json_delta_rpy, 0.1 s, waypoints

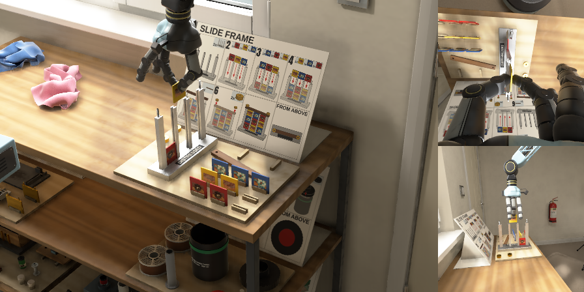R 598 -272 239, 2 8 -100, 10 99 9, 0, tips 0 -12 175, 30 98 175, 0 9 177, -30 94 176. Camera -780 -1179 1075, 73 42 -53, 48 -88 -3

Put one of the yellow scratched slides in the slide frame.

{"arm": {"position": {"x": 0.0, "y": 0.0, "z": -4.0}, "rotation": {"roll": 0.0, "pitch": -0.1, "yaw": -0.4}, "thumb": {"thumb_x": 0.0, "thumb_y": 7.6, "thumb_z": -3.0}, "index": {"index_x": 0.0, "index_y": -0.4, "index_z": 0.2}, "middle": {"middle_x": 0.0, "middle_y": -12.7, "middle_z": -5.7}, "ring": {"ring_x": 0.0, "ring_y": 0.0, "ring_z": -0.1}}}
